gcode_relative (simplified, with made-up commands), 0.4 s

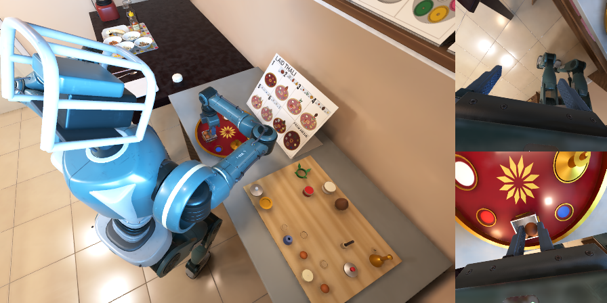R 446 6 62, 0 0 -100, -60 -80 0, 24. L 247 329 238, 0 0 -100, 0 -100 0, 110. Base. Camera -77 -417 848, 48 31 -82, 53 -85 -1

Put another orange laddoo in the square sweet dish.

T1 G91 G1 X0.0 Y1.1 Z-1.8 A0.0 B0.0 C0.0 S22.5
